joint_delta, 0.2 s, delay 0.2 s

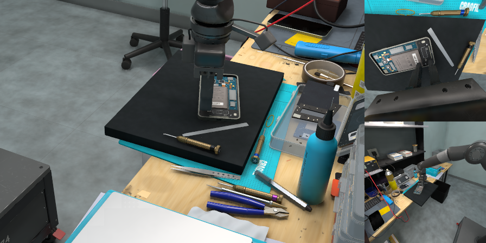R joints -2 58 0 62 0 60 -19, 791 33 51, 0 0 -100, 36 -93 -1, 19. Camera 1056 -688 532, -32 76 -57, 91 42 4

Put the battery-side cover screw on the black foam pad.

R500504500502500494500494
